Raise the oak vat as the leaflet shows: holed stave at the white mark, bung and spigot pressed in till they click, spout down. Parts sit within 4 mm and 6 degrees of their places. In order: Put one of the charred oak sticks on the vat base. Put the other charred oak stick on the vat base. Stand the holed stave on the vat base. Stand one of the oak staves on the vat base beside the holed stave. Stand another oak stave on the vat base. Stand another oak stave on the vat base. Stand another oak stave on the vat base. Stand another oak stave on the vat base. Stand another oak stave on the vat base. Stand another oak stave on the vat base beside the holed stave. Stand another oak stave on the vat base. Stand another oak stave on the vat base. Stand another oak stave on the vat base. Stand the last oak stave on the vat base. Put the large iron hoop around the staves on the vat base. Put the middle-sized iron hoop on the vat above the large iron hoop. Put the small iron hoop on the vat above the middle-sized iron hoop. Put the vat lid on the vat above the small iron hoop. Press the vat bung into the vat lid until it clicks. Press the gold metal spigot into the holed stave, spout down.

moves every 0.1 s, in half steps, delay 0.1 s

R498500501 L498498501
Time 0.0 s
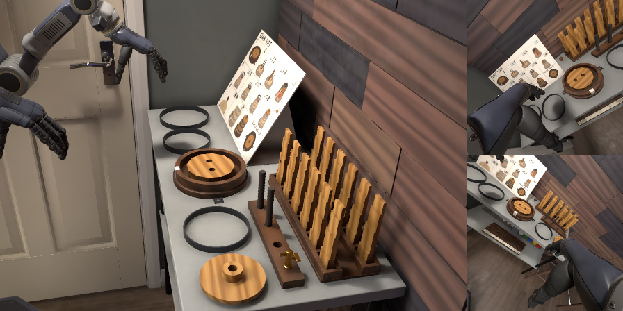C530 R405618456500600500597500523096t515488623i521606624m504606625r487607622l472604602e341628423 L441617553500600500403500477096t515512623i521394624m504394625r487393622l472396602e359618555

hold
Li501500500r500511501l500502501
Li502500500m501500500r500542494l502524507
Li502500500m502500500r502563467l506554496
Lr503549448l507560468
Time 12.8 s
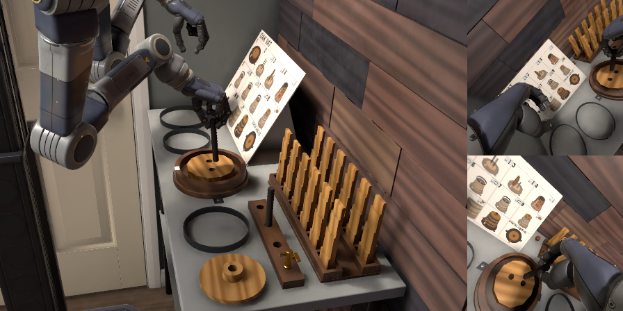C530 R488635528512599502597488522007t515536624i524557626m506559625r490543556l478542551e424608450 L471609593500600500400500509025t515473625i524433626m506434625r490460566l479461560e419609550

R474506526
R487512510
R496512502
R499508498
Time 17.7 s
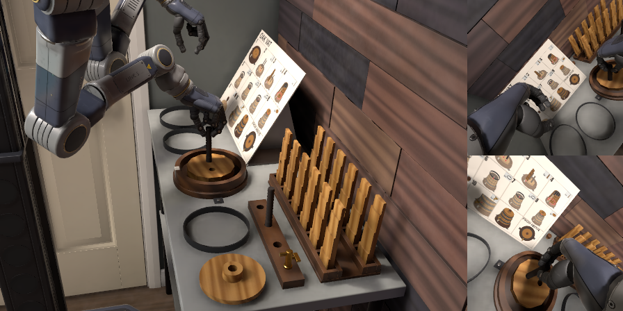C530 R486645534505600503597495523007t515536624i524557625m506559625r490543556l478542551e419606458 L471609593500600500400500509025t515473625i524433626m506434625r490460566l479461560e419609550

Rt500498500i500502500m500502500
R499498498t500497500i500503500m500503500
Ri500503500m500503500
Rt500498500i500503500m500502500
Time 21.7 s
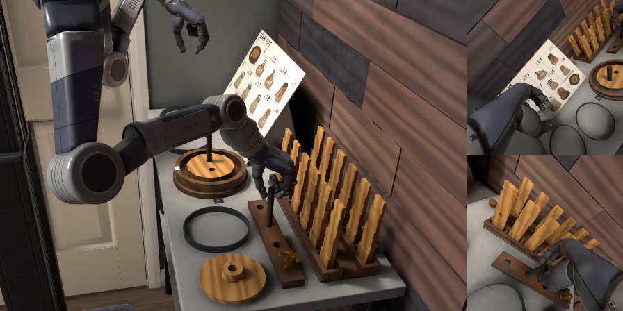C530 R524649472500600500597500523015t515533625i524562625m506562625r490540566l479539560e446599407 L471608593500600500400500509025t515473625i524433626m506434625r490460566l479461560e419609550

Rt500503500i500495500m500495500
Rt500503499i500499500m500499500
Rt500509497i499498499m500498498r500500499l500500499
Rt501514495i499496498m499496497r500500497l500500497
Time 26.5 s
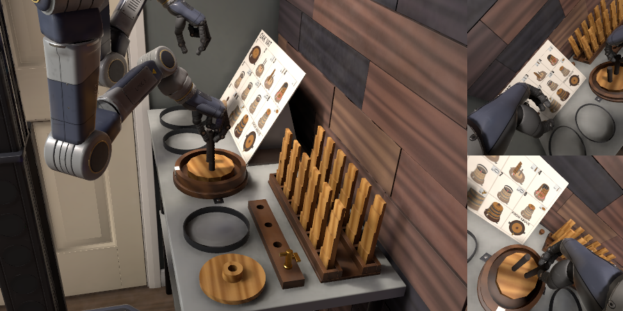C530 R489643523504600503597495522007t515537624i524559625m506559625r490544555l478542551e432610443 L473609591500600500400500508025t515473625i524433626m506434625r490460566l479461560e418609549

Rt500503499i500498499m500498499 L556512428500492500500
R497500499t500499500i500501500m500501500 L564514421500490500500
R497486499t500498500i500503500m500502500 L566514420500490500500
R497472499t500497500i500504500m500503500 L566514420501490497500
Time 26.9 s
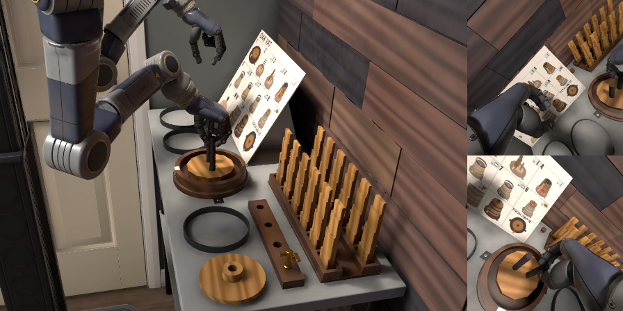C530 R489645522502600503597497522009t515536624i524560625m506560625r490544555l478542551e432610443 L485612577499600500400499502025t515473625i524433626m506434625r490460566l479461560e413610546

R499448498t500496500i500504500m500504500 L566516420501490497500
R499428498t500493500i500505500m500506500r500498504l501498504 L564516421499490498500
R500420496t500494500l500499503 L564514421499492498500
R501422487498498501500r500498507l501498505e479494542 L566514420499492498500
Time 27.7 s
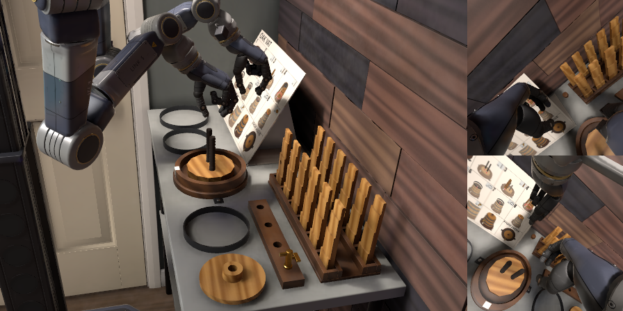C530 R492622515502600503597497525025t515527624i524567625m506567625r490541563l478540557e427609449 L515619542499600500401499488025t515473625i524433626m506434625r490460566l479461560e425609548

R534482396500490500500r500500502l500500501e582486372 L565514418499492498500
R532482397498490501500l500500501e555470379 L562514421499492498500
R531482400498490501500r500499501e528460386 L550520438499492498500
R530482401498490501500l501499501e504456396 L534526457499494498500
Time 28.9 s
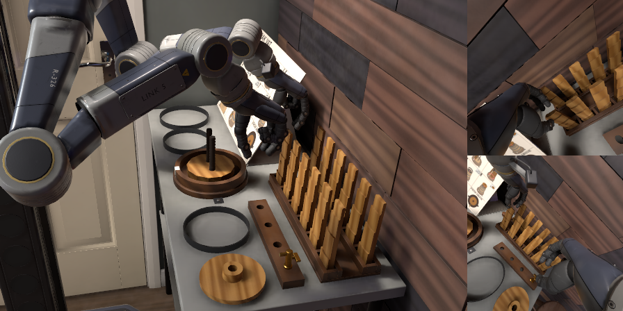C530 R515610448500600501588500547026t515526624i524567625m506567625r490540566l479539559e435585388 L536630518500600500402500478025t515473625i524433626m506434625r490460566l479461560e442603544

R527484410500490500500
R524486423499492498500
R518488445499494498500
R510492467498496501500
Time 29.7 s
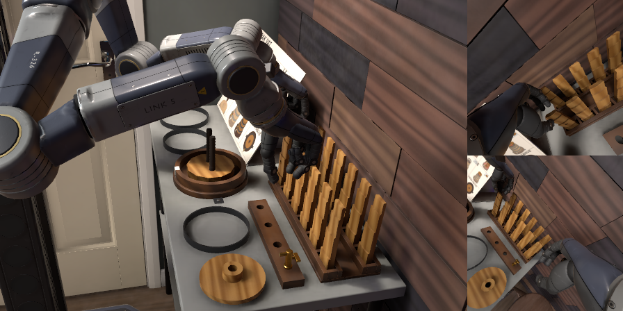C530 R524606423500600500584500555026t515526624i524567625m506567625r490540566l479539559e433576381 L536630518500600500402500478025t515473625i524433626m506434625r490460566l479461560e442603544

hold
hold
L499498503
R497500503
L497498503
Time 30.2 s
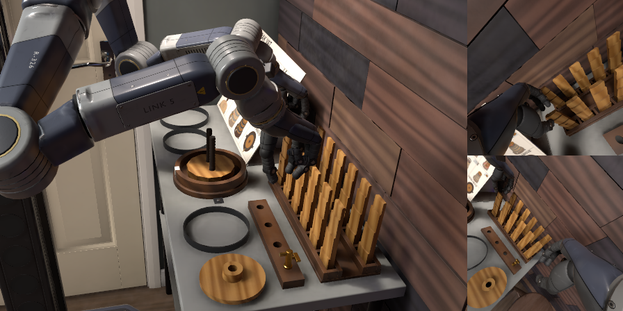C530 R523606423500600500584500555026t515526624i524567625m506567625r490540566l479539559e433576381 L536629518500600500402500478025t515473625i524433626m506434625r490460566l479461560e442603544

hold
hold
hold
L498506501
L499516503
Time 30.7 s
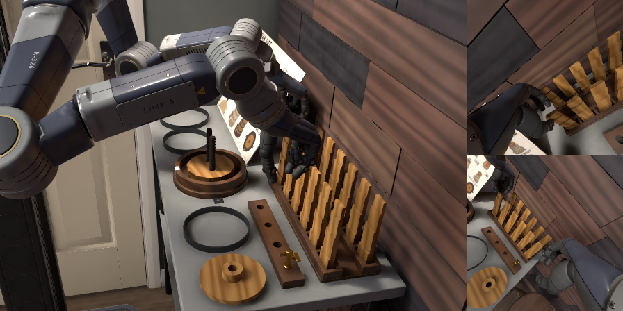C530 R523606423500600500584500555026t515526624i524567625m506567625r490540566l479539559e433576382 L536629518500600500402500478025t515473625i524433626m506434625r490460566l479461560e442603544

L499526503
L499530503500498500500t500495500i500505500m500504500
L501526502t500494500m500505500
L498516501i500506500m500505500
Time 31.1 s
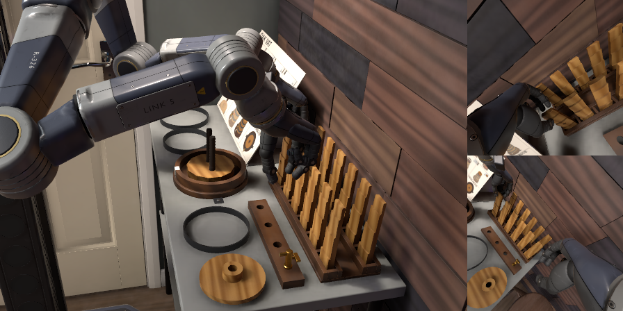C530 R523606423500600500584500555026t515526624i524567625m506567625r490540566l479539559e433576382 L536636518499600500403499477020t515471625i524436626m506436625r490460566l479461560e441604544

L498508501t500495500i500506500m500505500
Lt500495500i500506500m500505500
Lt500495500i500506500m500505500
Lt500499500m500506500
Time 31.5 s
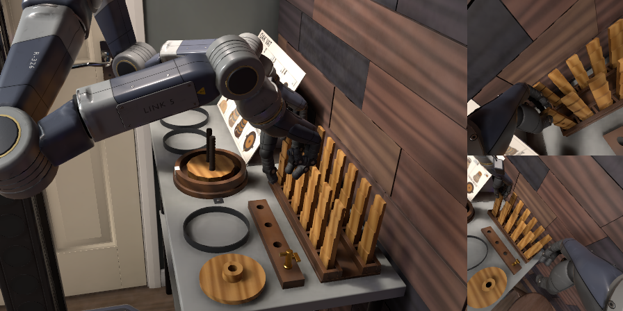C530 R523606423500600500584500555026t515526624i524567625m506567625r490540566l479539559e433576382 L536637518499600500403500477008t515465625i524443626m506442626r490460566l479461560e441604544

Lt500495499i499503499m500502499
Lt501487495i499505497m500503497r500500498l500500498
Lt502480493i498507497m500505496r500500497
L496496502i498508497m500507496r500500497l501500497
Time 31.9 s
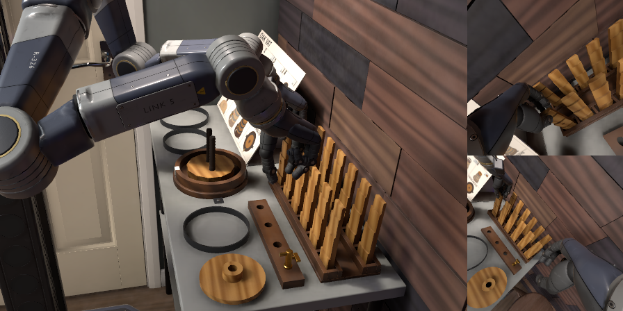C530 R523606423500600500584500555026t515526624i524567625m506567625r490540566l479539559e433576382 L537637518500600500403500477006t515464624i524444626m506443625r490460565l479461559e441604544

L496486502i498509497m499509496r500500497
L496472502i498510496m499509496r500500497l501500497
L494452502r500500497
L489440500
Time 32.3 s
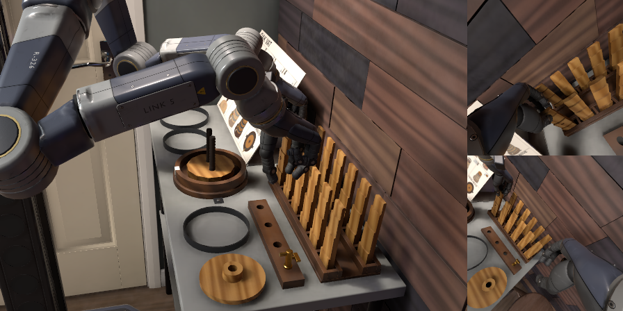C530 R523606423500600500584500555026t515526624i524567625m506567625r490540566l479539559e433576382 L536633518500600500403500477005t515463624i524444626m506444625r490460561l479461555e441604544

L468454496r500499497l500500498
L441476495500500500500
L415490490
L399496488r499499498l500499498
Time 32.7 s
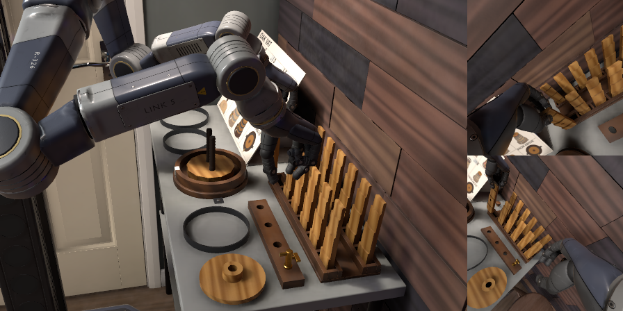C530 R523606423500600500584500555026t515526624i524567625m506567625r490540566l479539559e433576382 L527625517500600500403500477005t515463624i524444625m506444625r490459558l479461553e439605544

L391500488
L391500490
L393500493r500498499l500499499
L391500498
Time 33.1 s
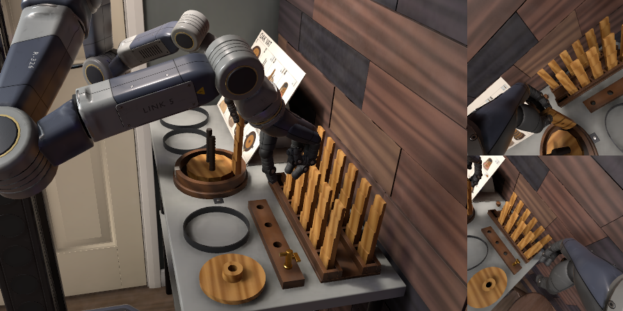C530 R523606423500600500584500555026t515526624i524567625m506567625r490540566l479539559e433576382 L504625514501600500403501477005t515463624i524444625m506444625r490459556l479460551e421609546

L393502513500500500500
L396502527501500497500
L403506532504500490500
L415508534506500482500
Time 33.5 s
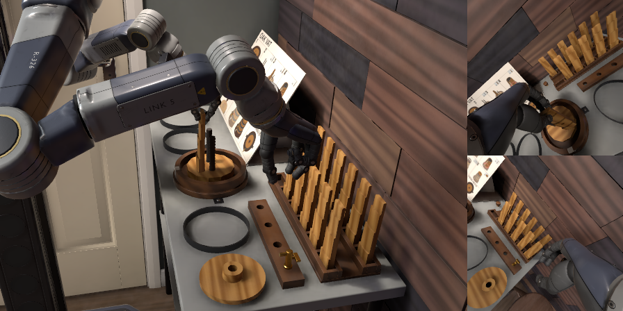C530 R523606423500600500584500555026t515526624i524567625m506567625r490540566l479539559e433576382 L481625517503600501403503477005t515463624i524444625m506444625r490457556l478459551e399608552

L434506528504500483500
L454504520503500486500
L471504512502500490500
L482504508502500495500
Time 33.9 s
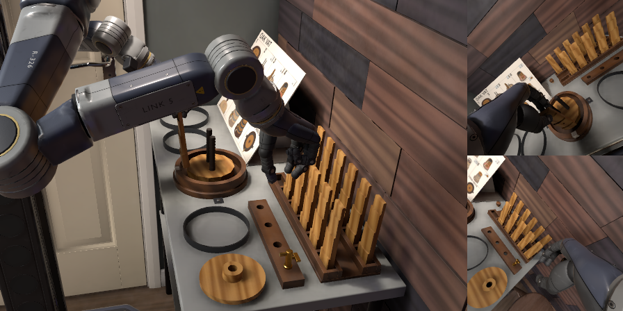C530 R523606423500600500584500555026t515526624i524567625m506567625r490540566l479539559e433576382 L469626523515599504404515477005t515463624i524444625m506444625r490457556l478459551e375598561

L490502507
L493500505
L494500502
hold
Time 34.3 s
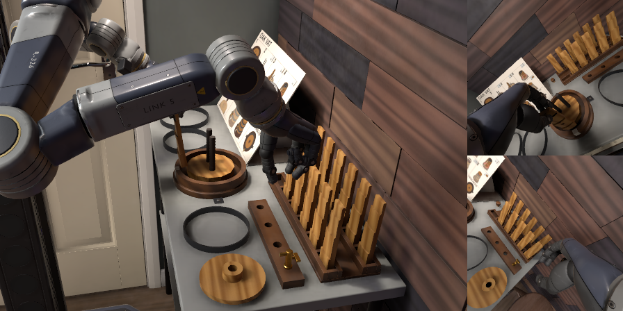C530 R523606423500600500584500555026t515526624i524567625m506567625r490540566l479539559e433576382 L467627524516599504404517477005t515463624i524444625m506444625r490457556l478459551e371595563

hold
hold
L503504503497500499500
L506506504497500497500
L504508505
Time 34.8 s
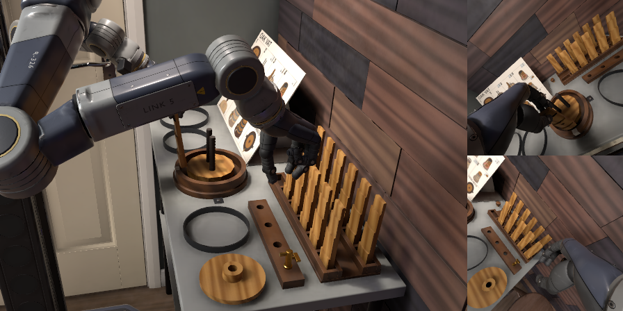C530 R523606423500600500584500555026t515526624i524567625m506567625r490540566l479539559e433576382 L467627524517599503404517477005t515463624i524444625m506444625r490457556l478459551e371595563

L501508502
L496506502
L494504500
L491504499
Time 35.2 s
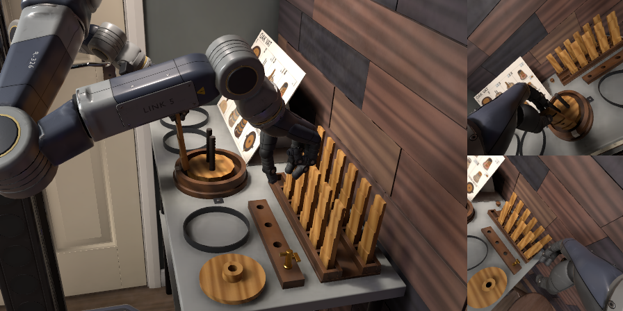C530 R523606423500600500584500555026t515526624i524567625m506567625r490540566l479539559e433576382 L468629524517598503404518477005t515463624i524444625m506444625r490457556l478459551e371595563

L491504499
L491504499
L494504500498500501500
L510506504498500510500
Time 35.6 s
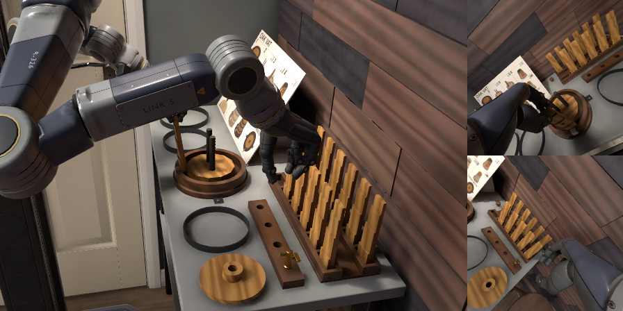C530 R523606423500600500584500555026t515526624i524567625m506567625r490540566l479539559e433576382 L467630524518598503404518477005t515463624i524444625m506444625r490457556l478459551e370594564

L525508507496500517500
L520504507497500512500
hold
hold
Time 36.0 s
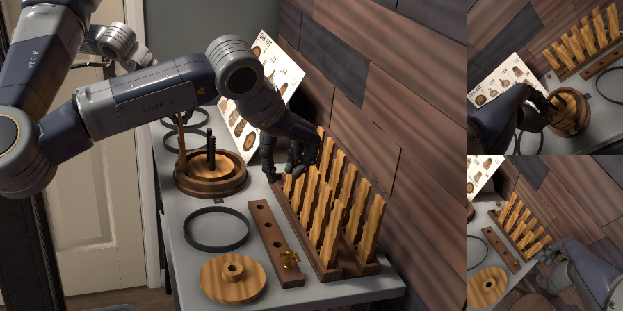C530 R523606423500600500584500555026t515526624i524567625m506567625r490540566l479539559e433576382 L470631524509600501403509477005t515463624i524444625m506444625r490457556l478459551e374598560

hold
hold
hold
L503504501499500503500
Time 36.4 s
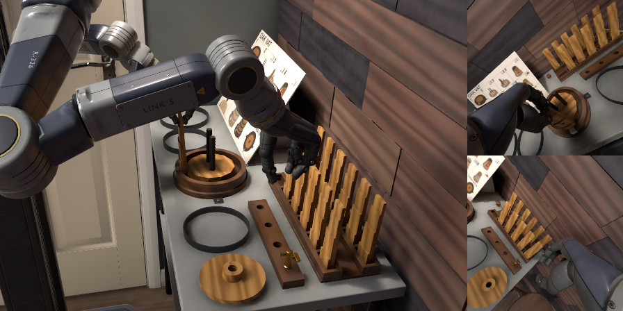C530 R523606423500600500584500555026t515526624i524567625m506567625r490540566l479539559e433576382 L470631524509600501403509477005t515463624i524444625m506444625r490457556l478459551e374598560

L508508503498500505500
L510512504499500507500
L513514505499500509500
L510514504499500507500
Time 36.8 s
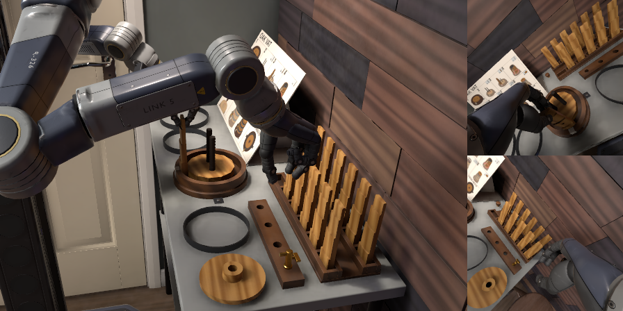C530 R523606423500600500584500555026t515526624i524567625m506567625r490540566l479539559e433576382 L471633525505600500403505477005t515463624i524444625m506444625r490457556l478459551e376599559

L508510503498500505500t501487496i499507498m500506498
Lt500495498i500502499m500502499
L499500503t500501500i500499500m500499500
Lt500502500i500498500m500498500
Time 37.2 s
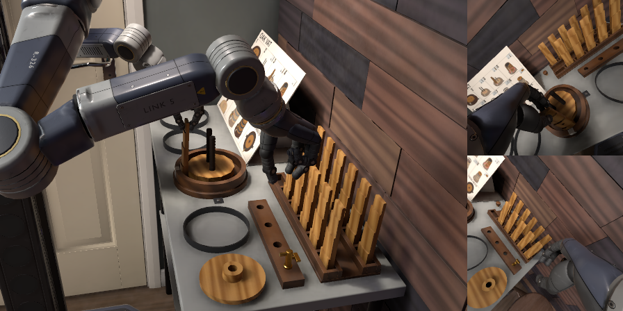C530 R523606423500600500584500555026t515526624i524567625m506567625r490540566l479539559e433576382 L473635525501600499403501477006t515464624i524444626m506443625r490457556l478459551e379601557

Lt500503500i499497500m500497500
Lt500503500i500496500m500496500
Lm500498500r500500501l500500501
Lm500499500r500502504l500501503
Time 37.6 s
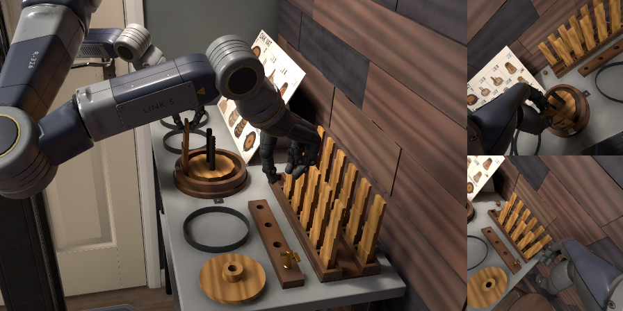C530 R523606423500600500584500555026t515526624i524567625m506567625r490540566l479539559e433576382 L473636525501600499403501477012t515467625i523440626m506440625r490457556l478459551e379601557

L498498501t500503500i500497500m500497500r500501503
L498488501t500505500i500495500m500495500r500502506l501502505
L498474501r500500504l501500504
L501454502r500500504l500500503
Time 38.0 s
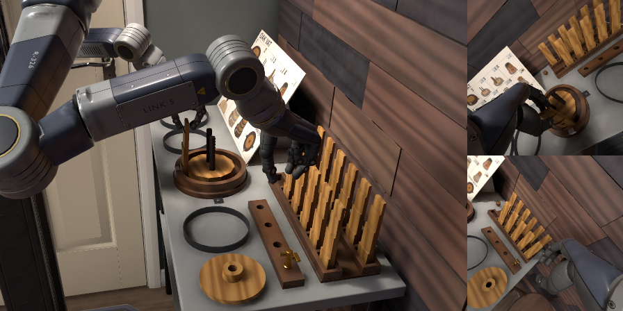C530 R523606423500600500584500555026t515526624i524567625m506567625r490540566l479539559e433576382 L473635525501600499403501477020t515471625i524436626m506436625r490459560l478460554e379601557

L507442501r500500502l500500502
L529454501r500500502l500500502
L552474500
L576490500r500501501l501500501
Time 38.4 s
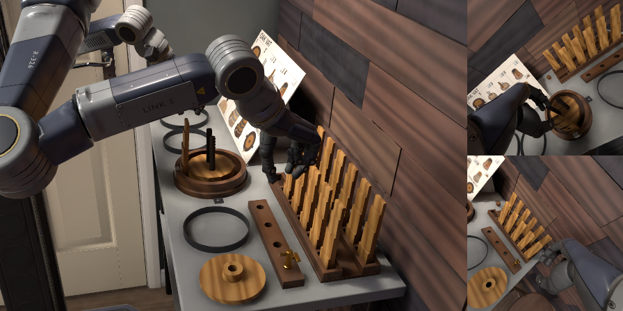C530 R523606423500600500584500555026t515526624i524567625m506567625r490540566l479539559e433576382 L477624525501600499403501477024t515473624i524434626m506434625r490459564l478461558e387605554

L595498499r500501501
L601500498
L603500498500500500500
L601500498
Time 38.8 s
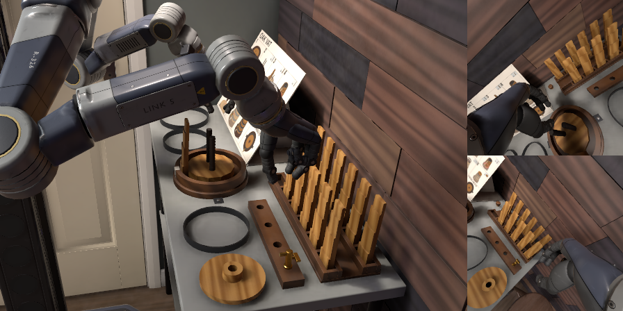C530 R523606423500600500584500555026t515526624i524567625m506567625r490540566l479539559e433576382 L497623524500600499403500477024t515473624i524433626m506434625r490460566l479461559e408610548

L601500498
L601500498501500497500
L601500498
L601500498
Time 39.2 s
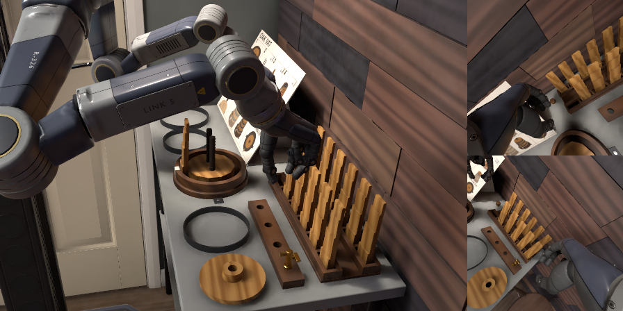C530 R523606423500600500584500555026t515526624i524567625m506567625r490540566l479539559e433576382 L520624524500600499403500477024t515473624i524433626m506434625r490460566l479461559e429608545

L601500498
L601500498
L597502498
L579510497501502497500
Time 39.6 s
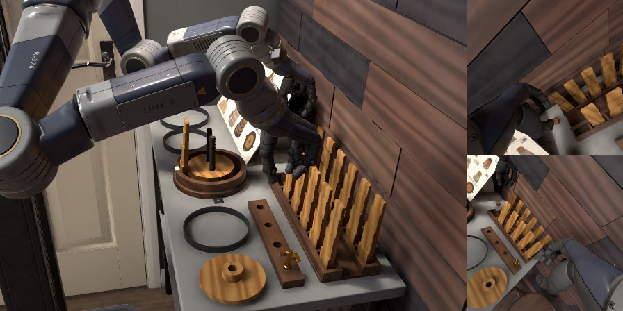C530 R523606423500600500584500555026t515526624i524567625m506567625r490540566l479539559e433576382 L543624523500600500403500477024t515473624i524433626m506434625r490460566l479461559e448600542

L558520497
L530526498499500498500
L509524501
L498516501
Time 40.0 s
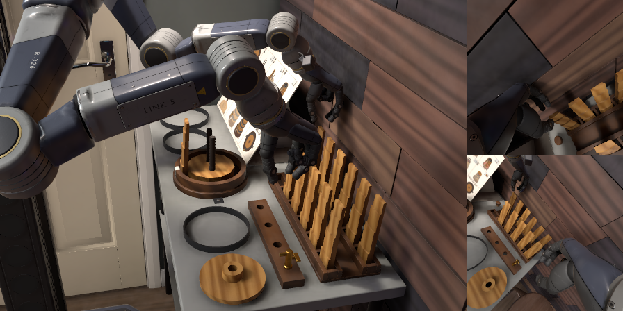C530 R523606423500600500584500555026t515526624i524567625m506567625r490540566l479539559e433576382 L557627523500600500403500478024t515473624i524433626m506434626r490460566l479461559e458594541

hold
hold
hold
L498506501
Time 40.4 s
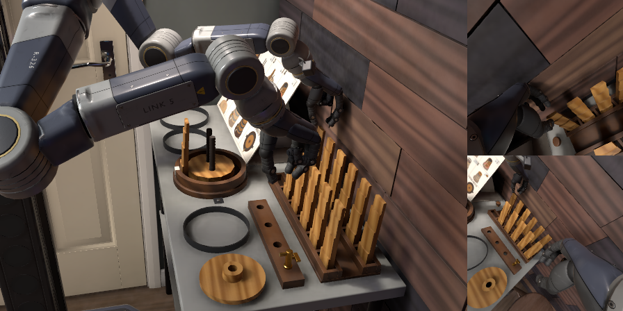C530 R523606423500600500584500555026t515526624i524567625m506567625r490540566l479539559e433576382 L557629523500600500403500477024t515473624i524433626m506434626r490460566l479461559e458594541

L496514502
L494526502
L496532502t500495500i500506500m500505500
L496526502t500494500
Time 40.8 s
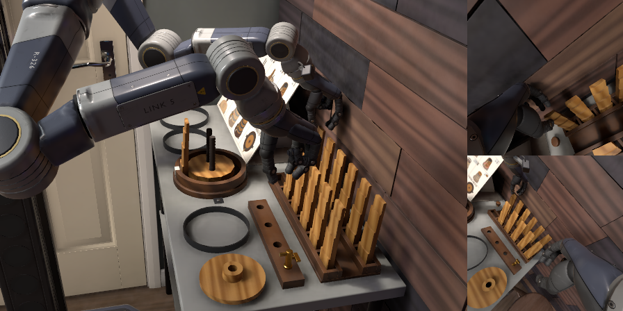C530 R523606423500600500584500555026t515526624i524567625m506567625r490540566l479539559e433576382 L557633523500600500403500478024t515473624i524433626m506434626r490460566l479461559e457595541

L496516502i500507500m500506500
L496510502t500495500i500507500m500506500
Lt500495500i500507500m500506500
Lt500495500i500507500m500506500
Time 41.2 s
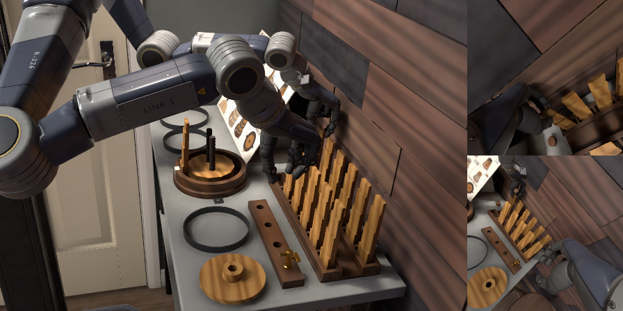C530 R523606423500600500584500555026t515526624i524567625m506567625r490540566l479539559e433576382 L557637523500600500403500477011t515467625i524442626m506441626r490460566l479461559e456595541

Lt500500499i499502499m500503500
Lt501492498i498505498m500503498
Lt502484495i498507497m500505497r500500497l500500497
Lt503479493i498509497m500507496
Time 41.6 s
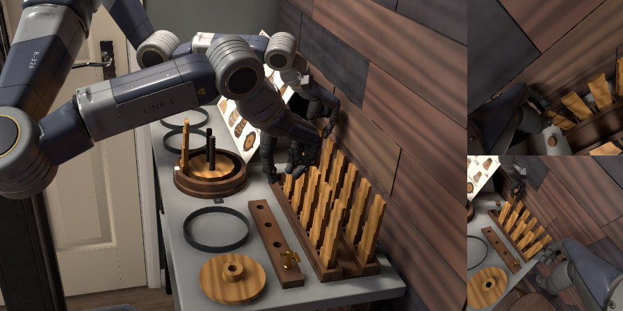C530 R523606423500600500584500555026t515526624i524567625m506567625r490540566l479539559e433576382 L557637523500600500403500477007t514467625i524445626m506445626r490460566l479461559e456595541

L496496502t502481493i498510496r500500497
L496486502i498511496m499509496r500500497l501500498
L498472501l501499498
L496452502r500500497l500499498
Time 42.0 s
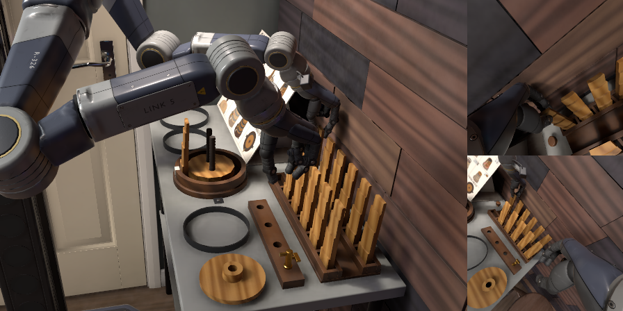C530 R523606423500600500584500555026t515526624i524567625m506567625r490540566l479539559e433576382 L557637523500600500403500477005t515464624i524445626m507444626r490460562l479460556e456595541

L489440505501502502500
L470452511501508502500m499509495r500499497l500500498
L446472516500512500500
L421490525500516500500l500499498
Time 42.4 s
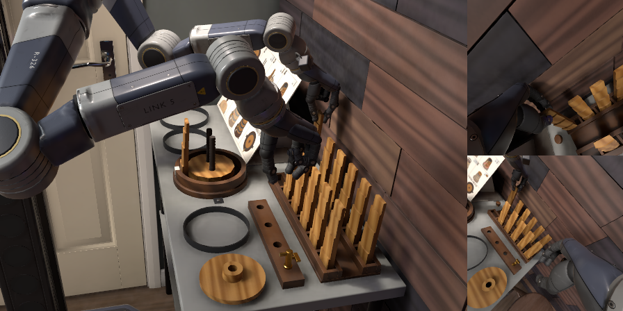C530 R523606423500600500584500555026t515526624i524567625m506567625r490540566l479539559e433576382 L554626523500600500402500480005t514464624i524446626m506444626r490460559l479459554e456596541

L407496531500520500500r499499498l500499498
L400498536500524500500
L400500540500524500500
L401500542501524502500r500498499
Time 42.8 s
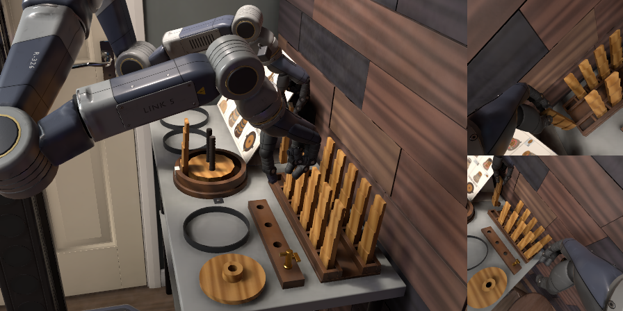C530 R523606423500600500584500555026t515526624i524567625m506567625r490540566l479539559e433576382 L535625529501600500400501495005t514465624i524446626m506445625r490458556l478459551e439605546

L400500540501524502500
L400500540499524503500
L399502538499524503500
L397502533500524500500
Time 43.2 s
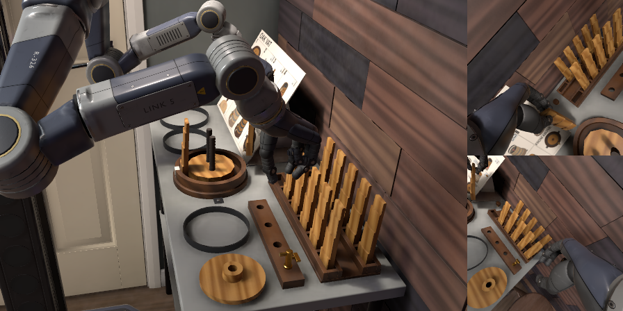C530 R523606423500600500584500555026t515526624i524567625m506567625r490540566l479539559e433576382 L514625538500600500401500513005t514465624i524446626m506445625r490457556l478459551e419609548

L394500526500522500500
R496498502 L394500512500522500500
L398504500498522496500
L405508490495520489500
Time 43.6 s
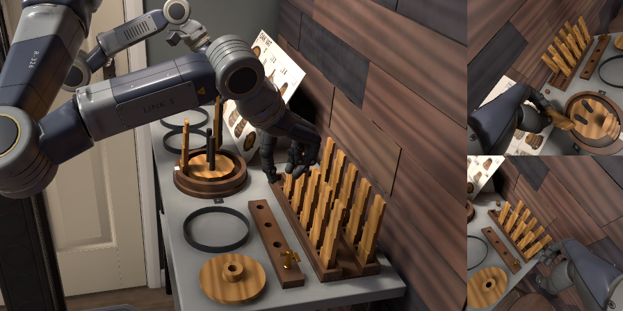C530 R523606423500600500584500555026t515526624i524567625m506567625r490540566l479539559e433576382 L491625543501600500405501530005t514465624i524446626m506445625r490457556l478459551e398608544

L414508487491516484500
L434506487492510486500
L454506489495508489500
L470506495497506493500
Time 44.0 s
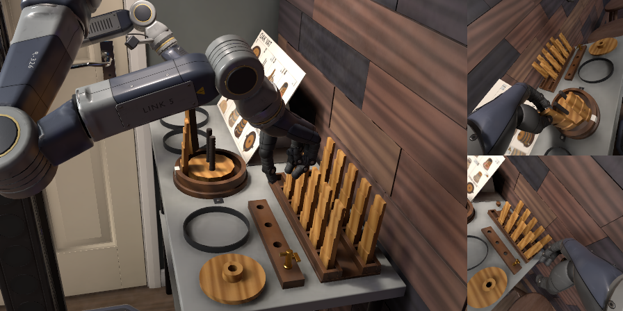C530 R523606423500600500584500555026t515526624i524567625m506567625r490540566l479539559e433576382 L473626540511599495410512541005t514465624i524446626m506445625r490457556l478459551e374598536

L482502499498502494500
L488500498
hold
L496500500
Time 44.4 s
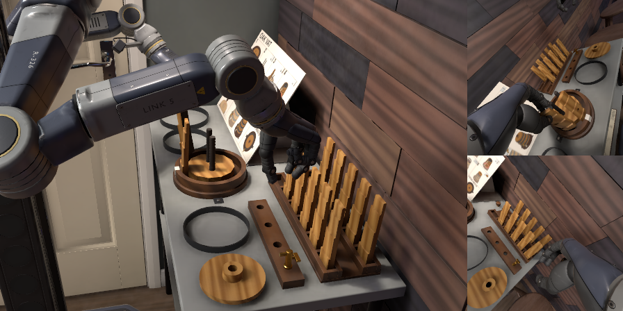C530 R523606423500600500584500555026t515526624i524567625m506567625r490540566l479539559e433576382 L469627538516599493411517543005t514465624i524446626m506445625r490457556l478459551e367593534

L496500502500502500500
hold
hold
hold
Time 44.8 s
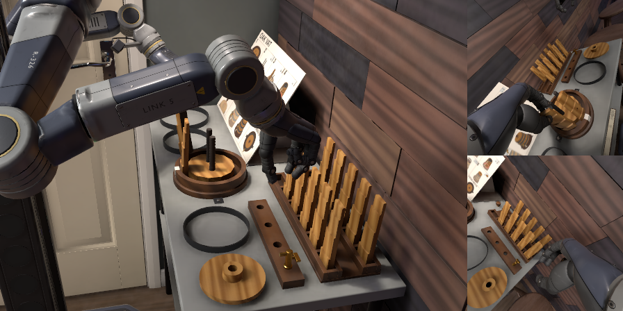C530 R523606423500600500584500555026t515526624i524567625m506567625r490540566l479539559e433576382 L468627538516599493412517544005t514465624i524446626m506445625r490457556l478459551e366593534

L498500501
L500502496497492499500
L502506488494476500500
L500508485494474500500
L499506487497482499500
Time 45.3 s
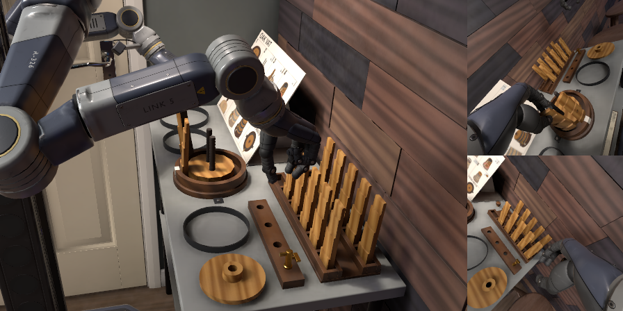C530 R523606423500600500584500555026t515526624i524567625m506567625r490540566l479539559e433576382 L469628537516598492408518536005t514465624i524446626m506445625r490457556l478459551e365591533

L497506493499490498500t504481493m500508496
L493506499500494500500
L493504503500496500500
L490504502
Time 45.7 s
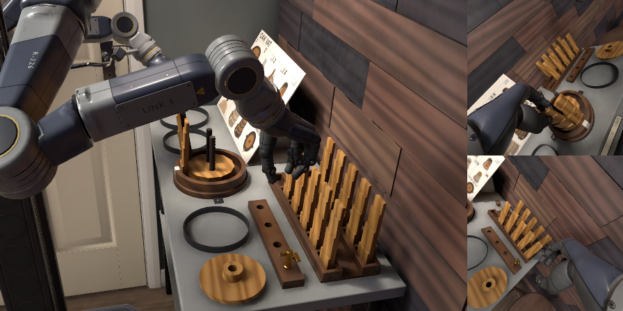C530 R523606423500600500584500555026t515526624i524567625m506567625r490540566l479539559e433576382 L469629535517598493405518527005t515464624i524446626m507444625r490457556l478459551e362587530

L490504502500498500500
L490504502
L501504497502498504500
L518508492504500514500
